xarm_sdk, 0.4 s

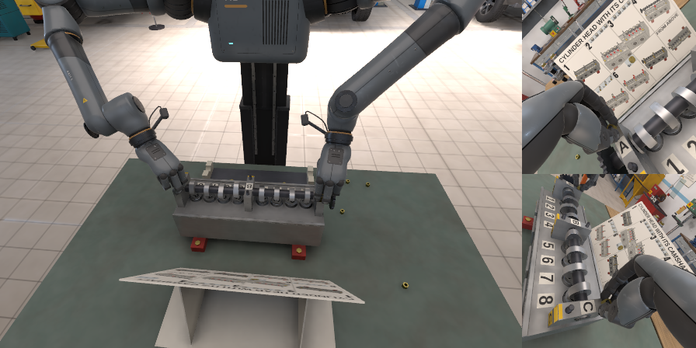R 447 -196 193, 1 1 -100, 62 79 1, 4, tips 17 36 123, 24 57 124, 6 56 124, -14 43 56. L 446 193 194, -1 0 -100, -99 15 1, 4, tips 18 -37 123, 24 -58 125, 6 -57 125, -14 -43 57. Base. Camera 912 87 704, -72 -8 -69, -9 100 -2
right.set_servo_cartesian([446.9, -196.4, 193.4, 179.3, 0.3, 142.0])
right.set_gripper_position(36)
right.move_thumb(17.5, 35.7, 123.3)
right.move_index(24.4, 56.9, 124.0)
right.move_middle(5.6, 55.6, 123.9)
right.move_ring(-13.6, 43.2, 56.0)
left.set_servo_cartesian([446.1, 193.1, 193.6, 179.7, 0.2, -98.3])
left.set_gripper_position(34)
left.move_thumb(17.8, -37.0, 122.9)
left.move_index(24.5, -58.0, 125.0)
left.move_middle(5.6, -56.7, 124.5)
left.move_ring(-13.6, -43.1, 56.5)
base.move(0.0, 0.0, 0.0)

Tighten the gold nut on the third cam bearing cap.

right.set_servo_cartesian([448.5, -196.7, 194.3, 179.3, 0.3, 144.1])
right.set_gripper_position(59)
right.move_thumb(17.5, 34.7, 123.3)
right.move_index(24.4, 57.9, 124.1)
right.move_middle(5.6, 56.7, 123.9)
right.move_ring(-13.5, 43.3, 56.0)
left.set_servo_cartesian([446.4, 193.0, 195.1, 179.7, 0.2, -96.0])
left.set_gripper_position(60)
left.move_thumb(17.7, -34.8, 123.4)
left.move_index(24.5, -58.9, 125.0)
left.move_middle(5.6, -57.7, 124.5)
left.move_ring(-13.5, -43.2, 56.6)
